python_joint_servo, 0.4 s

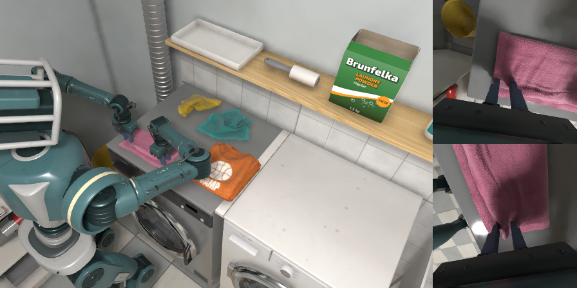R joints 81 20 -102 91 -99 75 -17, 447 -46 873, 1 0 -100, 100 1 1, 24. L joints 84 41 -106 103 -99 72 69, 435 168 874, 0 0 -100, 8 -100 0, 22. Torso joints 434. Base. Camera -153 -757 1998, 53 39 -75, 60 -80 1
right.servo_j([1.421, 0.350, -1.783, 1.594, -1.728, 1.313, -0.295])
right.gripper.move(0.024)
left.servo_j([1.464, 0.712, -1.843, 1.803, -1.735, 1.259, 1.204])
left.gripper.move(0.022)
torso.move(0.434)
base.move(0.000, 0.000, 0.000)

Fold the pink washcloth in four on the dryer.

right.servo_j([1.421, 0.351, -1.783, 1.596, -1.729, 1.314, -0.290])
right.gripper.move(0.016)
left.servo_j([1.458, 0.709, -1.845, 1.798, -1.739, 1.254, 1.203])
